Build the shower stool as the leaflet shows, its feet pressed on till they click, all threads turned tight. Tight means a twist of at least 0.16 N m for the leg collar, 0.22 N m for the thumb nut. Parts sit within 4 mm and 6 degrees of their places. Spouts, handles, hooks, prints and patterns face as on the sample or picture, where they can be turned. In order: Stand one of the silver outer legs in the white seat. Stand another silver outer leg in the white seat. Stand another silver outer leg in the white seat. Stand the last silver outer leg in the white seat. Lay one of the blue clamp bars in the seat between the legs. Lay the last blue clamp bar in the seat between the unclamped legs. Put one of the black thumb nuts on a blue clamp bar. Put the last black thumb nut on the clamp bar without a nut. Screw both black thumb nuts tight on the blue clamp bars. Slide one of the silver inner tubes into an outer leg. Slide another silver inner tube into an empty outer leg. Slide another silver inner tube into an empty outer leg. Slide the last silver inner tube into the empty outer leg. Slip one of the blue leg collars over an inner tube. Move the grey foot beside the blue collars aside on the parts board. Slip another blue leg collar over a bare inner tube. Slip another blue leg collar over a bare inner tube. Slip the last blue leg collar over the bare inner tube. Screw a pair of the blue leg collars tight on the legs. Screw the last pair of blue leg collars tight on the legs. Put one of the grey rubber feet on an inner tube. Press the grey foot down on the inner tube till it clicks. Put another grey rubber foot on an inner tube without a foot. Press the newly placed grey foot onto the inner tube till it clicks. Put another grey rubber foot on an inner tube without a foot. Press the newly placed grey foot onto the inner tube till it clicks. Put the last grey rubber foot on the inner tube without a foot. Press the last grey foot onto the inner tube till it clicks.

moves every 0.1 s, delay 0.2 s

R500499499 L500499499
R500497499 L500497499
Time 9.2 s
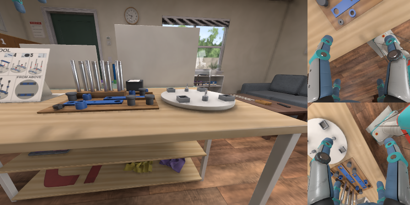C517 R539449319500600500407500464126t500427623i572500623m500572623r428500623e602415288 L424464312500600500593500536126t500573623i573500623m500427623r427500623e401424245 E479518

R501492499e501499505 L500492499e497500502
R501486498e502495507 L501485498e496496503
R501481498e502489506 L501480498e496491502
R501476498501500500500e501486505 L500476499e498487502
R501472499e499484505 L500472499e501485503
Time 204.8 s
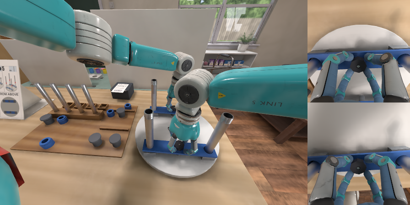C536 R523580299500600500567500425037t500475624i525500623m500525623r475500623e573503252 L527581349500600500574500567034t500524622i524500623m500476623r477500622e463507320 E532536

R500498499500444500500m500501500 L500498499501444500500t500501501i502500500m500498500r498500500
R500499500500448500500i501500500 L500498499501448500500r498500500e500508495
R499499499500467500500 L499499499500467500500t500502501i502500500m500497501r498500501
L499499499500487500500
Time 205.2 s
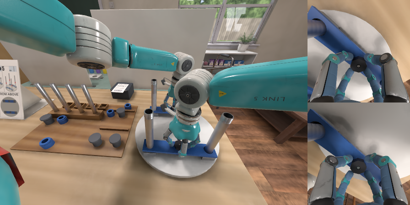C536 R523580299500600500600500498039t500474624i526500623m500526623r474500623e573499254 L527581348500600500501500600035t500524623i525500623m500476622r476500622e463509319 E532536

Lr498500500
Lt500501500r499500500
hold
hold
L499499500
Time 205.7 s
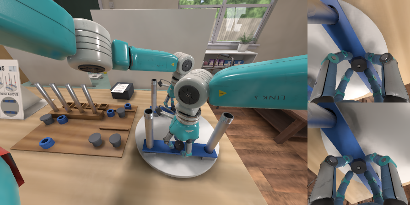C536 R523580299500600500599500517039t500474624i527500623m500526623r474500623e573498254 L527581348500600500481500598039t500526623i526500623m500474623r474500623e463511318 E532536

L499500500
R499499500
hold
R499499499
hold
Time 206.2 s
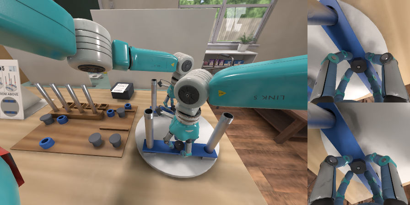C536 R523580299500600500599500517039t500474624i527500623m500526623r474500623e573498254 L527581349500600500481500598039t500526623i526500623m500474623r474500623e463511318 E532536

R500499499t500506500i495500500m500495500r505500500 Lt500495500i495500500m500505500r505500500
R500500499500501500500 L500497498500501500500
Rt500506500i495500500m500495500r505500500 L500497498500502500500t500495500i495500500m500505500r505500500
R499499499500501500500t500501500i495500500m500495500r506500500 L500497499500502500500t500500499i495500500m500505500r505500500
R500499499500514499500i499500500m500499500r506500500 L500498499500514500500i499500500m500505500r501500500
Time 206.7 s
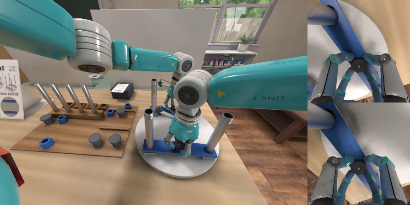C536 R522581299500600500599500516031t500478624i523500623m500523623r477500623e573499254 L527581348500600500482500598033t500523624i523500623m500477623r477500623e463511318 E532536

R500499499500535500500t500508497i491500497m500491497r508500497 L500498499500535500500t500495498i494500498m500505498r505500498
R500499500500550500500t500514494i483500492m500483492r516500492e501510495 L500498500500550500500t500488496i486500493m500512494r513500494
R500499500500555500500t500518491i476500487m500476487r523500487 L500498500500554500500t500486495i482500491m500515492r516500492
R500499499501555499500 L500498500500555500500
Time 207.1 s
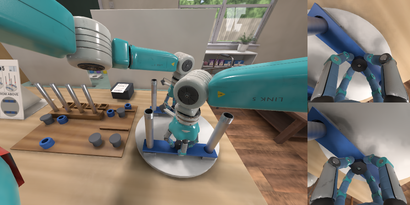C536 R522581299500600500598500483029t500479624i522500624m500521624r479500624e573499254 L527581348500600500516500599030t500523623i522500624m500480623r479500623e463510319 E532536

R500498499501555499500m500478488 L500497499499556500500i482500492m500516492r516500493
R500498499500556500500 L501497499499556500500t500488495i482500491
R500498499500556500500 L501497499500556500500t500487494i480500490m500518491r517500492
R500498499500556500500 L501497499500556499500t500486494i479500490m500519490r518500491
